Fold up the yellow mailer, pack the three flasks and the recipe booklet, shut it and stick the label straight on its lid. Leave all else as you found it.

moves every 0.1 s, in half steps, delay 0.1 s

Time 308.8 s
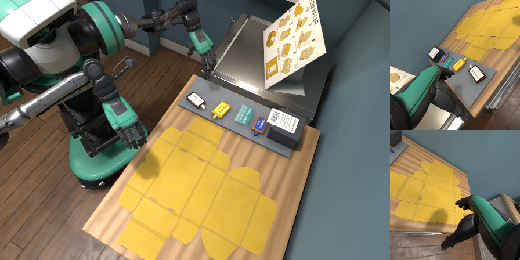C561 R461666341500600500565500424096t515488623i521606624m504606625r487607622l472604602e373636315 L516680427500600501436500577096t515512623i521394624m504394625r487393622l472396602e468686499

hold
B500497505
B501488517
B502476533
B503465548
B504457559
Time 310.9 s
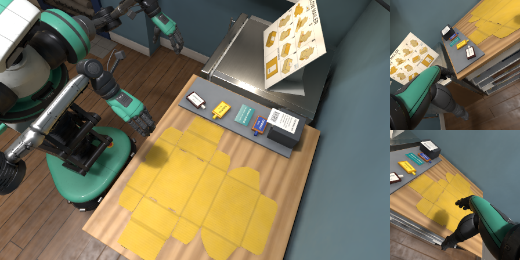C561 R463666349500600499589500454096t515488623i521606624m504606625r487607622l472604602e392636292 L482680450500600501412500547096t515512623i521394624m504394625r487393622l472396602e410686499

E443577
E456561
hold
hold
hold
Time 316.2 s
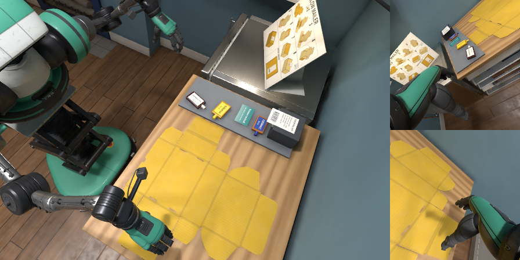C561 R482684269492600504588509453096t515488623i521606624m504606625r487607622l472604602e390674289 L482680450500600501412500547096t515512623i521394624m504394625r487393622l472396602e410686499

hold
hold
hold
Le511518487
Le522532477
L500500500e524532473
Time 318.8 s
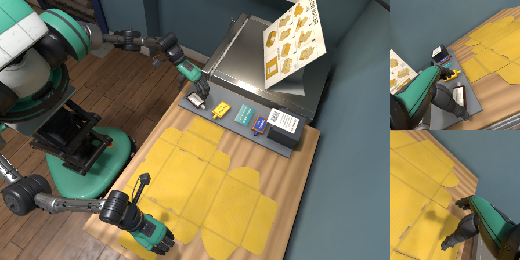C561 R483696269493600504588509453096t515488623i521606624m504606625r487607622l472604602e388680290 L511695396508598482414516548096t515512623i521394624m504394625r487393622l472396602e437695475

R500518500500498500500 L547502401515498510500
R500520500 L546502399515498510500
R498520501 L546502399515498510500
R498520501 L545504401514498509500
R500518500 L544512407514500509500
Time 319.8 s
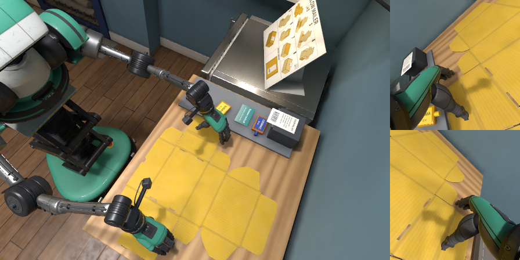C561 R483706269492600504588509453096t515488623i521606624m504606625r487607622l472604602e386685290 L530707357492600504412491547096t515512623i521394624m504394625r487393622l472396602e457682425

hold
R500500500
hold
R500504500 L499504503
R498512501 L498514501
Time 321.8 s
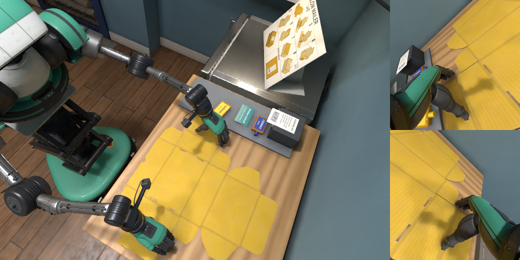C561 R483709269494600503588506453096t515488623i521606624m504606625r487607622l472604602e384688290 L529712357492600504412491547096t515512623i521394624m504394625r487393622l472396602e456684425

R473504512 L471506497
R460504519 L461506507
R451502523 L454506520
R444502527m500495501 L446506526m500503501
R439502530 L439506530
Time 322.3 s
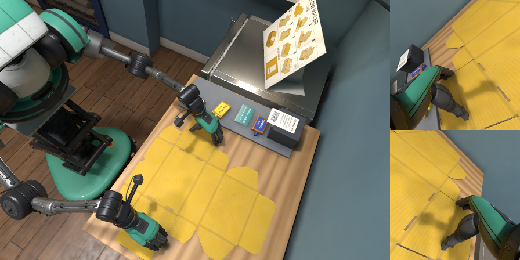C561 R475709272494600503588507453096t515488623i521607624m504610625r487607622l472604602e378693288 L522712358494600503412493547096t515512623i521393624m504391625r487393622l472396602e455689431

R434502530m500495501 L435506532m500504501
R434502530500502504500i500499500m500495501 L434506533
R437502531e452518487 L434506533i500501500m501505501
R437502531502500504500m500496501 L435506532m501506501e486512546
R434502530i500501500 L435506532505502504500
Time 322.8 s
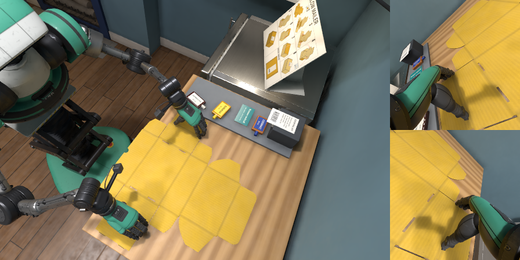C561 R458709280493600503588507452096t515488623i521605624m504606626r487607622l472604602e365700285 L505712366494600503412494547096t515512623i521394624m504391625r487393622l472396602e450697444

R436502529 L435506532
R448502525m500497500 L444506527i500502501m500506501
R460502519 L457508521
R479502511 L477508512
R495498503 L491502505i500501500m500505502
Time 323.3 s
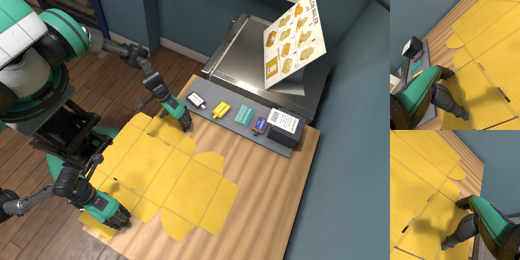C561 R444709287493600504588508453096t515488623i521606624m504605626r487607622l472604602e354704284 L491712372494600503412493548096t515512623i521395624m504394625r487393622l472396602e446699454

R504478495m500499500 L503482501
R507458492 L508462502i500500499
R503464494m500502500 L507466501i500498500m499499500
Lm499496499
Rm500502500 L498498501500500500500
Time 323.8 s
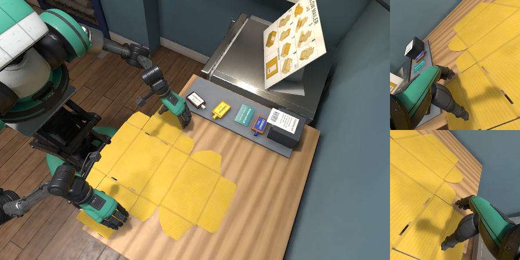C561 R444703287492600504588509453096t515488623i521606624m504604626r487607622l472604602e357702283 L491707373492600504412491547096t515512623i521395624m504398627r487393622l472396602e448697453

Lm500497499
R501498506 L504496503498498501500
R504496546498500496500 L520482508488496511500
R506496588497500495500 L534464514475492522500
R507496607497502495500 L541458517471490527500
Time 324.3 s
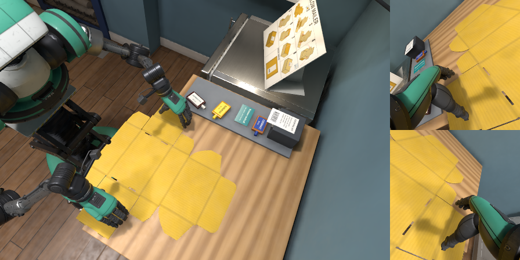C561 R444703288492600504588509453096t515488623i521606624m504606626r487607622l472604602e358702284 L491706374491600503412491547096t515512623i521394624m504394625r487393622l472396602e448697453

R509494611496502493500 L542458516471490527500
R510496608496500493500 L542462512471490527500
R509496606497500495500 L540466506471490527500
R507496607497500495500e551500536 L537474501471490527500
R508496604497500495500e551478516 L535482497471490527500
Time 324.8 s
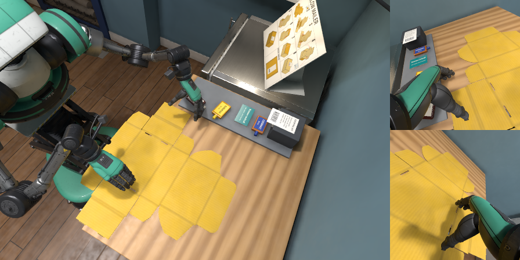C561 R446702320499600500588501452096t515488623i521606624m504606626r487607622l472604602e369706293 L503694376466590472412479542096t515512623i521394624m504394625r487393622l472396602e450695449

R506510585497500495500e536480508 L532488492471488527500
R503526557e515498512 L529492487471488527500
R502538529 L529496482471488527500
R499540507499500498500 L528498481471488527500
R496530502493500488500 L527502479471488527500
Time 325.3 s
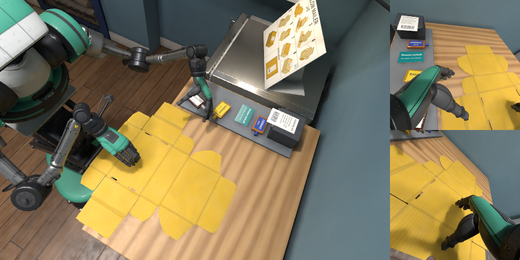C561 R447706339503600498588497452096t515488623i521606624m504606626r487607622l472604602e376704297 L511690373449567446414468540096t515512623i521394624m504394625r487393622l472396602e452695443

R494516501488500477500 L526504477471490527500
R493508504485498472500 L525504478471490527500
R493510504484500470500 L524504476473488526500
R493510504482500471500 L525506475473488526500
R495510503482500471500 L525506475471488527500
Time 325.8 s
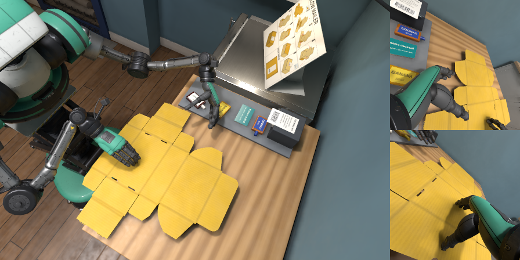C561 R447711340523597488584474453096t515487623i521606624m504606626r487607622l472604602e368707294 L518690366443536426420457541096t515512623i521394624m504394625r487393622l472396602e452695436

R495512503484500470500 L524506476472488528500
R494512501485500472500e476498485 L519504472473490526500
R497506499491498482500 L497502456483492516500
R500502500t500501500 L474502439
L461500430
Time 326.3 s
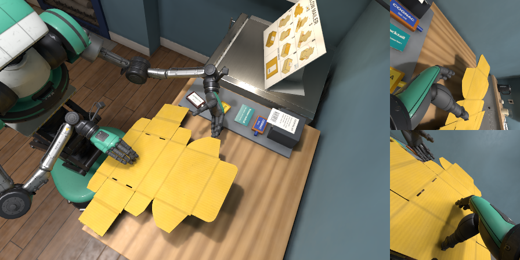C561 R446713340545586476575449459096t515487623i521606624m504606626r487607622l472604602e363707290 L523690357446504416426450545096t515512623i521394624m504394625r487393622l472396602e451696428

L461498430
L462500432e485516481
Rt500502501 L464500436e492510493
L477500460e496504500
Le500502500
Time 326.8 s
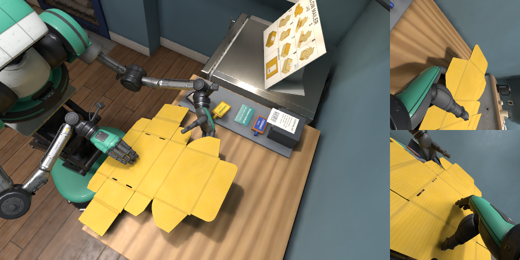C561 R446713340545586476575449459096t515487623i521606624m504606626r487607622l472604602e362707290 L513690338446504416426450545096t515512623i521394624m504394625r487393622l472396602e446701423

R500500500t500501500 L500498500
hold
hold
hold
L498500501
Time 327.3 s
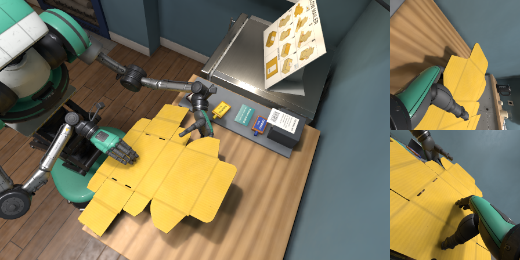C561 R446713340545586476575449459096t515488623i521606624m504606626r487607622l472604602e362707290 L512690337446504416426450545096t515512623i521394624m504394625r487393622l472396602e446702423

hold
L498498501
hold
hold
Rt500501500
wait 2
Rt500502500
Rt500503500
hold
Rt500502501
Rt500501500
hold
Rt500501500
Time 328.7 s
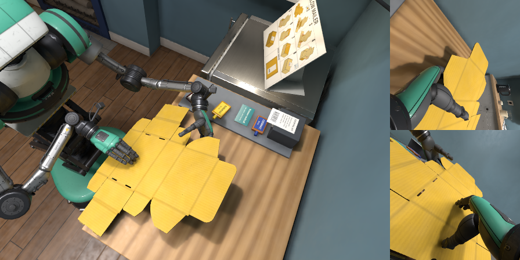C561 R446713340545586476575449459096t515492623i521606624m504606626r487607622l472604602e362707290 L511690337446504416426450545096t515512623i521394624m504394625r487393622l472396602e446702423

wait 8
Rt501500500
hold
hold
hold
hold
hold
hold
R500498500501502502500
R502496499506502511500
R504492498511500521500t500498500
R504488498514500527500t499497500
R504488498515500528500t499497500 L498498501499502498500
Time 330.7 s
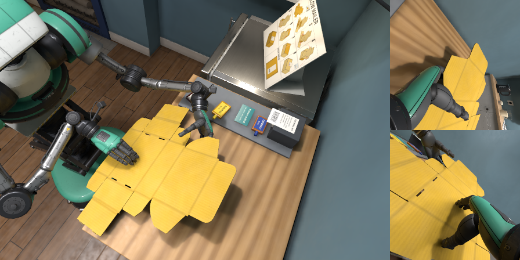C561 R447713339538590479579457456096t516491623i521606624m504606626r487607622l472604602e364707291 L511690337446504416426450545096t515512623i521394624m504394625r487393622l472396602e446702423

R505492497517500527500 L489496510491510491500
R505496497517500527500t500499500 L480490517482516483500
R505498497515500528500 L476490519480520479500
R507502496515500528500e526492511 L475490520479522477500
R508506494516500530500 L476490519479522477500
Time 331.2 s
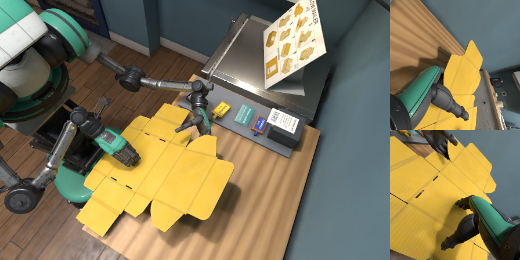C561 R447710339516598491586482452096t515488623i521606624m504607625r487607622l472604602e371707296 L508689339440502420426461555096t515512623i521394624m504394625r487393622l472396602e445703424

R506510494516500530500 L476488519480524475500
R504512498511500521500 L475486520480528470500i500503501
L469486523478530467500
R499516498m501499502 L452490532481528469500i501503501
Rm501498502 L432498543487524471500i501503501
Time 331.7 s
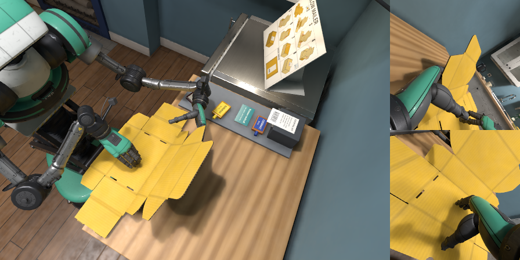C561 R448709339498600501587502452096t515488623i521606624m503607624r487607622l472604602e376705298 L500686347422506438438494578096t515512623i520393623m504394625r487393622l472396602e446702423

Rm501498502 L420514549492522472500i501504501
R500510500503500505500 L419526547497522472500i501504501
R500510500 L436530538506522468500i500505501
L455528531512522462500i500506502
Rm501497501 L471526522514522459500i499508503e511490530
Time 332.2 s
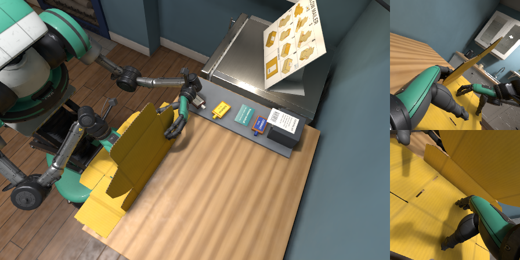C561 R447709339497600501587503452096t515488623i521606624m504608625r487607622l472604602e376705298 L480690359415527454456514589096t515512623i522394624m504393625r487393622l472396602e438711430

Rm501496501 L481520515514518463500i499509503m500501500e520482537
L498502501503502496500i499507502e509492520
L519486488489488531500i499504500
L537476476485480544500
Rm500495502 L550470467488478542500i499501500
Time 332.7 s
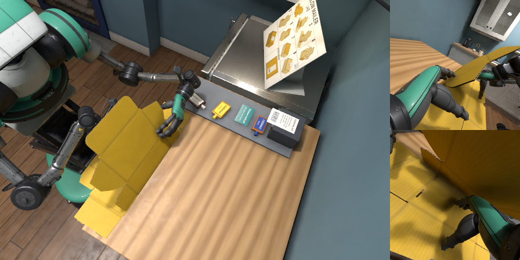C561 R447710339497600501587503452096t515488623i521606624m504608625r487607622l472604602e376705298 L477693362416539461464515592096t515512623i521402626m504394625r487393622l472396602e440709435

L564470459495480537500
L575474454501480531500
L578486450509476529500i500502500
L572498453515472528500
Rm501495502 L555506462520470533500i501499500
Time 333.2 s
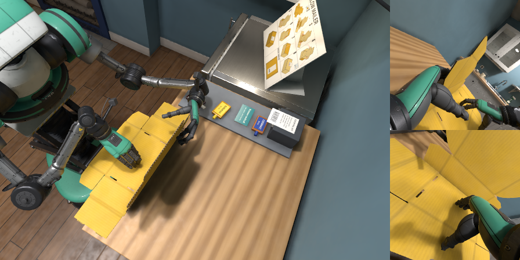C561 R448709339497600501587503452096t515488623i521606624m504607625r487607622l472604602e376705298 L494686350418510444443502582096t515512623i520403626m504394625r487393622l472396602e445703426

L537510471520468534500i501496500
Rm501494502 L518508483512478523500i501494499
L506504494505492509500i500493498
Rm500494501
Li500497499
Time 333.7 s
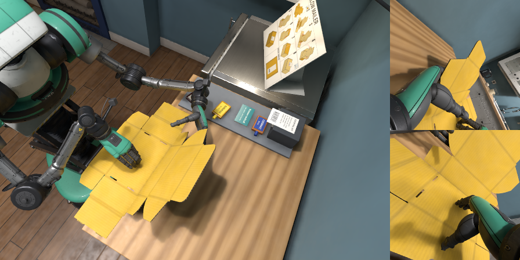C561 R448709339497600501587503452096t515488623i521606624m504607626r487607622l472604602e376705298 L503687343430501429431478569096t515512623i521397625m504394625r487393622l472396602e445703426

Rm500494501
hold
R493498488504498503500t500502500i500498500m501492501r500498500l500499501
R486472465504494503500m501491501
R483464441506490499500t500504501i500497501m500499500r500496500l500497502
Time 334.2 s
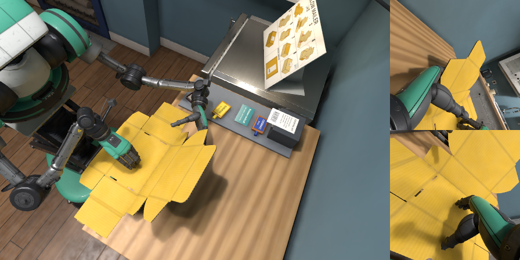C561 R447709337497600502588504453096t515489623i521604624m505601626r488606622l472604603e375705297 L504687343430501429430478568096t515512623i521394624m504394625r487393622l472396602e445703426

R482478428507484496500i500498501m499501499
R482494423507482496500t500506501i500496501r500495500
R482498423507482496500t500510502i500494501m500498500l500497501
R482500423508482494500t499503500i500498500m500498500r500498500l500499501
R482500423508480494500t499502500i500496500m500495500r500496500l500498501
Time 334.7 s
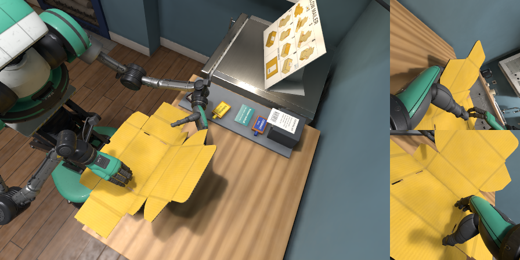C561 R442704318499600508594503467087t516498625i521598626m504600625r488600622l472599605e361704286 L504687343430501429430478568096t515512623i521394624m504394625r487393622l472396602e445703426

R481500422508480494500t500502500i500497500m500495500r500495500l500496502
R483500421508482494500t500504500i500496500m500495500r500495500l501494503
R484500423506482494500t500504500i500497500m500495500r500495500l501493503
R482500423506482494500t500503500i500497500m500495500r500495500l500498501
R483502425508482494500t500503500i500497500m500495500r500495500l500496501
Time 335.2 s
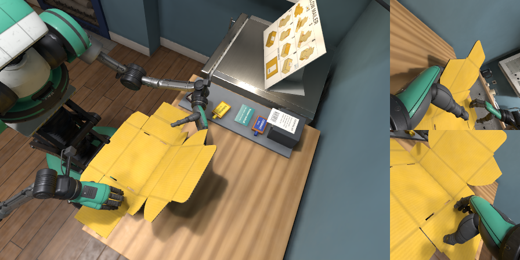C561 R438704297503599515599499485077t515501625i521593626m504593625r488593622l473593608e342701280 L504687343430501429430478568096t515512623i521394624m504394625r487393622l472396602e445703426

R486506426508482494500t500503500i500497500m500495500r500495500l500496501
R491514439504486495500t500503500i500497500m500496500r500496500
R498528467502494499500t500503500i500497500m500497500
R503534489t500503500i500497500
R504530498500500500500t500501500i500501500
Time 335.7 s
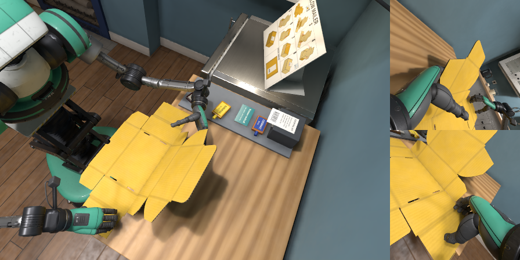C561 R436709282504598521600496497067t515505625i521589626m504587625r488587622l473589609e335700278 L504687343430501429430478568096t515512623i521394624m504394625r487393622l472396602e445703426

R500520500t500508500i500496500m500497500
R498520501t500519499i500491500m500495500
Rt501526497i500487499m500493499
Rt501524497
Rt500516499i500497500m500497500
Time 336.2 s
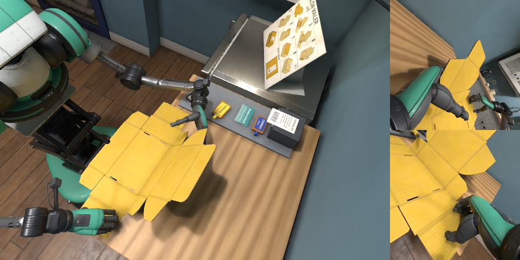C561 R436710282504598520600496497050t517515624i521578625m505583624r488587622l473589609e334700279 L503687344430501429430478568096t515512623i521394624m504394625r487393622l472396602e445703426

Rt499497501i500503501m499501501 L494498501496506493500
Rt498487502m499499502r500495501l500494500 L477496508488518477500
Rt498478502i500508500m499505502r500500501l500499500 L460496514481526469500
Rt498473501m499508502r500502501l500501500 L459498517484522474500
Rt498472500m499510501 L476500510493512488500
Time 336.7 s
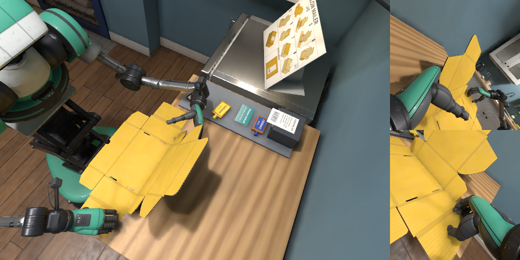C561 R437710282506598520600494497043t516523623i521582626m504580625r488583622l472586609e334701279 L497687346421506438438496578096t515512623i521394624m504394625r487393622l472396602e445703425

Rt498472499i500502500m500509501r500503500l500501500
Rt498475498m500507501
R501502497500500500500t498478498
hold
Rt500505501
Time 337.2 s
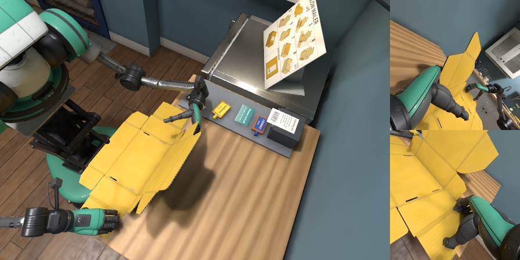C561 R437710281505598520600495497079t514493623i521586626m504589626r488587622l472588609e334700279 L495687347420508441441499580096t515512623i521394624m504394625r487393622l472396602e445704426

Rt501514502m500501500
Rt501515502m499500500
hold
Rt500508500m500499500
R499510503501500502500t500507500m500498500 L482504509499504494500
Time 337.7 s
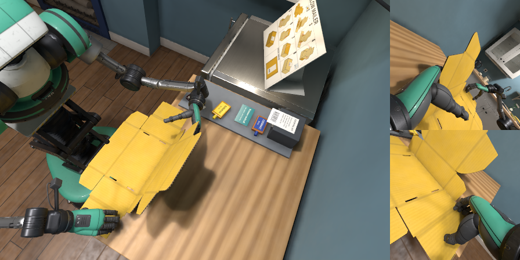C561 R437710281506598520600495497069t515504624i521586626m504589626r488587622l472588609e334700279 L495687347420508441441499580096t515512623i521394624m504394625r487393622l472396602e445704426

R498520505504500503500m500497500 L460508523494512485500
R497524506t500506500 L447512533494516480500
Rt500506500m500496500 L444512532494516480500
Rm501494500 L444518532499518476500
Rt501506501 L444528534505520470500i500502501
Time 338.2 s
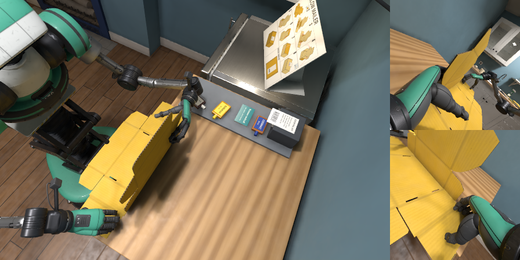C561 R436710282505598520600495497066t514507624i521586626m503590625r488587622l472588609e334700279 L484688354416516448449509586096t515512623i521393624m504394625r487393622l472396602e440709430

Rm501493501 L454530529511520465500
Rm500493501r500499500 L470526520512520459500i500503501
L484522513514520459500
Rt502506500m500493500 L490520507517522459500
L494518506517522459500m500502501e529470516
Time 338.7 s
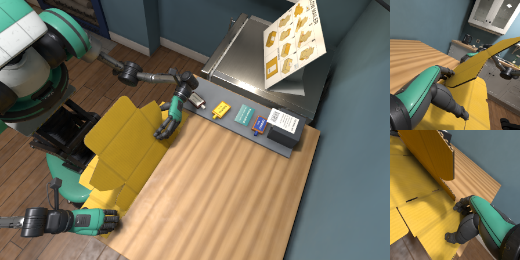C561 R436710282505598520600496497065t514507624i521586626m504588625r488586622l472588609e334700279 L473697362421552469473515595096t515512623i522395624m504392625r487393622l472396602e440710436

Rt502507500 L497516504515522460500e530466523
Rm499493500 L499516503516522462500i499501500m499503501e527468517
L500518500516520462500e526466520
L500516500513514473500i499501500e519474519
Rt503507501m500493500 Lm498505501
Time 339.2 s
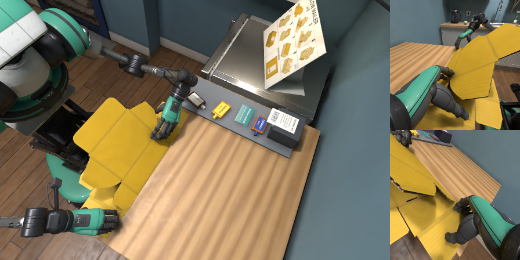C561 R436710282505598520600496497064t514507624i521586626m504587625r488586622l472588609e334700279 L473701364441581492496508600096t515512623i522393624m505390625r487393622l472396602e447701441

Rm500493500 Li499505501
Li498507502m498508502
Li498508502m497508502
Rm499497501 Li498509503m497509502
Li498510503
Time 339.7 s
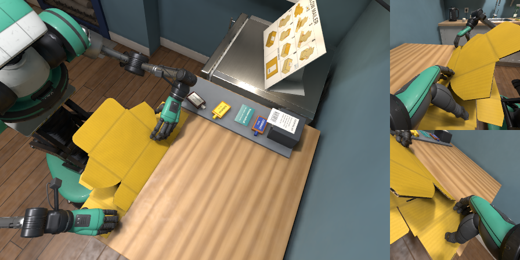C561 R436710282504598520600496497062t514508625i521586626m504584625r488586622l472588609e335700279 L473702364443582492498508600096t515512623i521394624m505391625r487393622l472396602e448700442

Rt503507500 L501504497499492519500i498511503m498509502
Rt504507500m499498501 L503494496491482539500i498513503
L504486495487476548500i499512503m500507501
Rt504507500m499499500 L505482493484474551500
Rm499500500 L510480488482474552500i500504501m501498500
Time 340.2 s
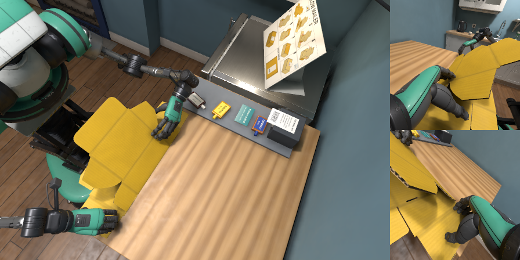C561 R436710282505598520600496497062t514507624i521586626m504583625r488586622l472588609e334700279 L473699363426563477481513597094t515512623i519406627m502400626r487393622l472396602e445703442

L518478483481476551500i500501500m501495499
Rm499500501 L533482480483474550500i501499500m501494499
Rt505507500m499501501 L544486477487470548500i501498499
L555498475497464545500i501497499
Rr500501500 L562508481508462541500i501497499
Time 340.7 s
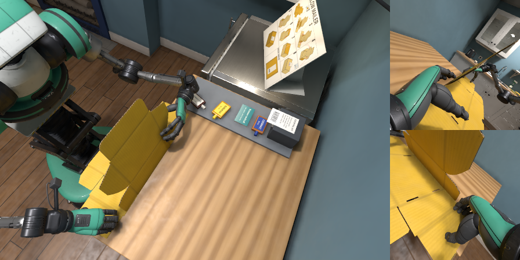C561 R436710282505598520600496497062t514508624i521586626m504584625r488586622l472588609e334700279 L480692357417521449450511586096t515512623i520406627m504394626r487393622l472396602e439710440

Rm499502501 L554516492515462542500i501494499
Rr499500499 L543520500521464543500i500493499
L535518506525466543500i500492498
Rt505506501m499503502 L531516511527468542500
L525506518528466540500
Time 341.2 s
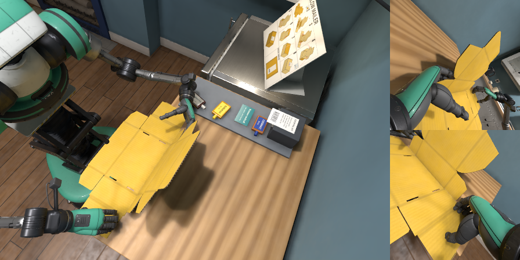C561 R436710282505598520600496497062t514508624i521586626m504584625r487586621l472588609e334700279 L493695356434502425427473563096t515512623i521396625m504394625r487393622l472396602e436712444

Rt506506501r501500501 L519494526528466535500
Rm499504501 L511494521519476524500
hold
Rm499504501 L504502498
Rt506505500m499505501
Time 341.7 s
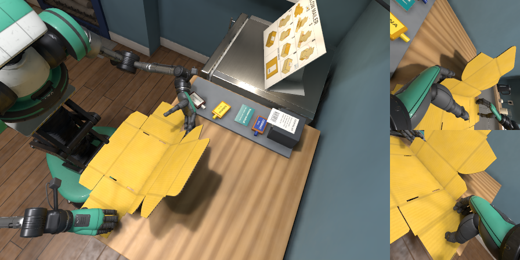C561 R436710282505598520600496497062t514509625i521586626m504585625r488586622l472588609e334700279 L497694360450503413425449542096t515512623i521396625m504394625r487393622l472396602e435711454

hold
hold
L505502497
Rt506504500m498506501 L507504496
hold
hold
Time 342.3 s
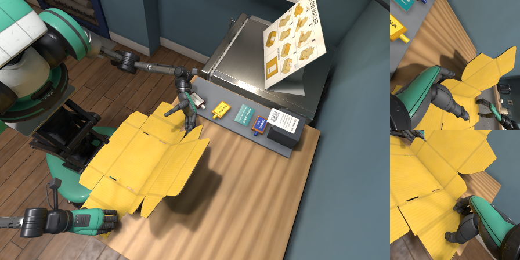C561 R436710282505598520600496497062t515508624i521586626m504585625r488586622l472588609e334700279 L497695360450503414425449542096t515512623i521396625m504394625r487393622l472396602e435711454

L502504495499502498500
Rt506504501m499507502 L493510483488514486500
L484512474476526472500
Rt506503501 L478504475473532462500
L475494482473534458500
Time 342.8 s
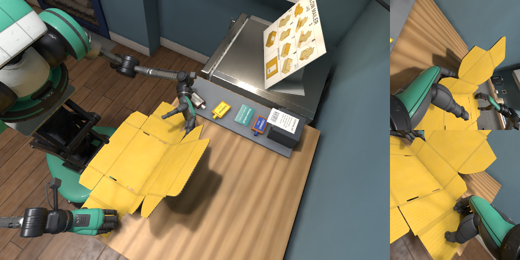C561 R436710282505598520600496497061t516509625i521586626m504585625r488586622l472588609e334700279 L494696357439501421425466557096t515512623i521397625m504394625r487393622l472396602e435712450

Rm498508501 L472486485475532457500
Rt505502500 L471480488478532458500i500497499
Rm499509501 L467472486482536462500
Rm499509501 L463470486488540468500
Rt504502500 L447496503496536471500i500498499m501502500
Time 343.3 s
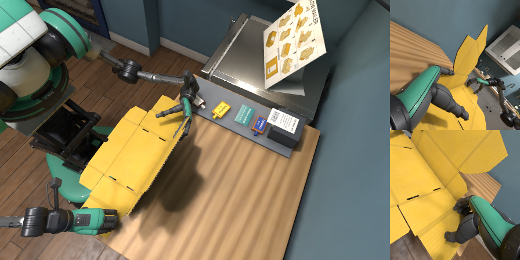C561 R436710282505598520600496497062t516508624i521586626m503584625r488586622l472588609e334700279 L486690356420514441442507581096t515512623i521394624m503392625r487393622l472396602e438711440

L433526519506528468500m501503500
Rm500510502 L440538518514526463500m501505501
Rt503503501 L455534505520526460500
Rm501509502 L470530498523526458500i500487496m501505501
L478528496523526458500i500485495r500503501
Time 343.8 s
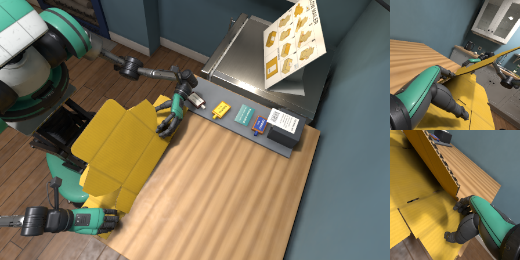C561 R436710282505598520600495497064t517508625i521586626m503588625r488586622l472588609e334700279 L475695363420545461465518592096t515512623i521405627m504393625r488391621l472395602e440709443

Rm501506501 L485530492524526460500i500481494m500504501
L488528490524526460500i500479492r500503501
Rm502504501 L488526490524526460500i500477492
Rm501503501 L492522493521524462500i501488495m499499500r500499500
Rt503503500m500501501 L501514502512516476500i500504502r500499500
